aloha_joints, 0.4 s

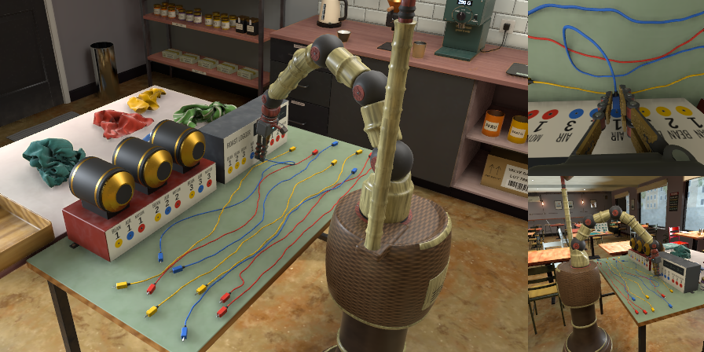R joints 18 32 32 73 7 34 -29, 702 -202 70, 17 2 -98, -8 100 0, 13. Torso joints 307. Base. Camera -507 1333 1135, 53 -68 -51, -78 -62 1
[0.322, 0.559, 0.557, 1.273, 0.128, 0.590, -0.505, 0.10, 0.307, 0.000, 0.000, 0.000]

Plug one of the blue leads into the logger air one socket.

[0.319, 0.577, 0.548, 1.250, 0.144, 0.597, -0.514, 0.00, 0.307, 0.000, 0.000, 0.000]
